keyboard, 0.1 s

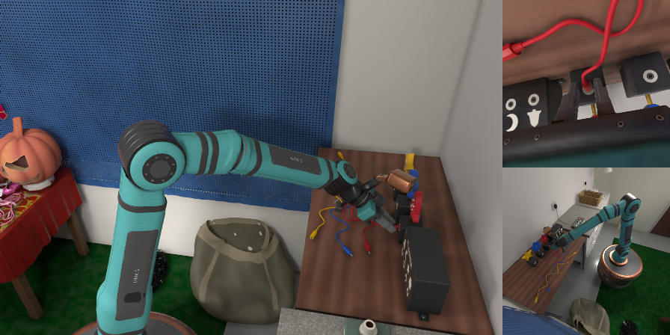R 386 826 899, 72 67 -16, 21 0 98, 24. Base. Camera 873, -2 56 83, 100 3 0

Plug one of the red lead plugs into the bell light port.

> a6 f2 w2
